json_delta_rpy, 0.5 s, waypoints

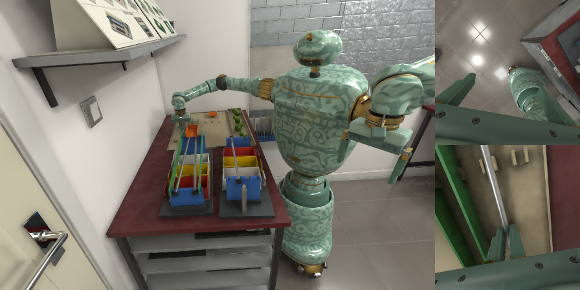R 426 -638 23, 0 0 -100, 82 -57 0, 9. L 384 331 250, 1 0 -100, 0 -100 0, 110. Base. Camera 936 457 592, -50 -71 -50, -80 60 -6

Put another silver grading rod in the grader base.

{"right": {"position": {"x": -1.4, "y": 20.4, "z": 190.5}, "grip": 0.00}, "left": {"position": {"x": 0.1, "y": 0.1, "z": 0.0}}, "base": {"forward": 0.1, "left": 0.1, "turn_left": 0.0}}
